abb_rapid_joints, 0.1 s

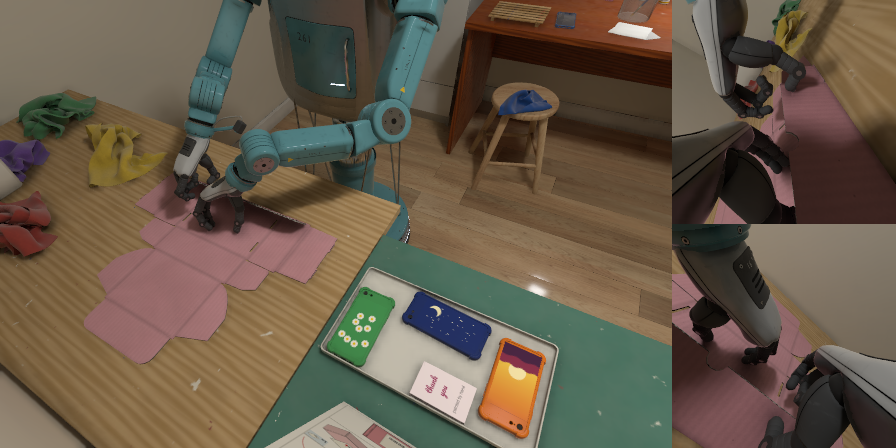R joints 46 12 -44 95 6 -88 47, 569 -84 43, 3 0 -100, 100 -7 3, 25, tips 17 19 106, 16 74 108, 6 44 74. L joints 54 7 -43 70 45 -60 -38, 609 12 17, 26 4 -96, -36 93 -5, 48, tips 8 -16 123, 19 -79 125, 4 -79 125. Torso joints 272. Base. Camera 960 566 664, -54 -38 -75, -51 86 -6
T_ROB_R: MoveAbsJ [46.3,11.9,-44.0,95.5,5.9,-87.8,47.4], vmax, fine, tool0;
T_ROB_R: g_MoveTo 24.8;
T_ROB_R: Set_thumb [17.3,19.3,105.7];
T_ROB_R: Set_index [16.4,74.5,107.7];
T_ROB_R: Set_middle [6.1,43.8,74.5];
T_ROB_L: MoveAbsJ [54.2,7.5,-43.1,70.0,45.3,-60.0,-38.4], vmax, fine, tool0;
T_ROB_L: g_MoveTo 48.5;
T_ROB_L: Set_thumb [7.5,-15.6,123.2];
T_ROB_L: Set_index [18.8,-79.1,125.0];
T_ROB_L: Set_middle [4.2,-79.0,124.8];
Set_torso [271.5];
Set_base [0.0,0.0,0.0];

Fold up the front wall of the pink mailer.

T_ROB_R: MoveAbsJ [39.9,14.9,-46.0,107.1,-4.2,-86.9,50.6], vmax, fine, tool0;
T_ROB_R: g_MoveTo 23.4;
T_ROB_R: Set_thumb [15.8,21.2,105.6];
T_ROB_R: Set_index [15.7,74.1,107.9];
T_ROB_R: Set_middle [6.1,44.0,74.7];
T_ROB_L: MoveAbsJ [53.5,7.1,-43.5,66.9,46.3,-58.9,-40.4], vmax, fine, tool0;
T_ROB_L: g_MoveTo 48.4;
T_ROB_L: Set_thumb [14.8,-15.0,124.4];
T_ROB_L: Set_index [21.4,-78.5,125.6];
T_ROB_L: Set_middle [4.2,-79.1,124.8];
Set_torso [270.2];
Set_base [-0.1,0.0,0.0];
